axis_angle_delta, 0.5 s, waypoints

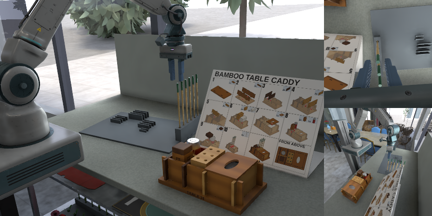R 596 -142 1059, 0 1 -100, -15 99 1, 25. Base. Camera -325 -913 1345, 69 65 -32, 66 -75 -7

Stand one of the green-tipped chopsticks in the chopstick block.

position: 0.2 0.1 -3.8; rotation: -0.84 -0.22 -0.49 1.1
base: 0.0 0.0 0.0
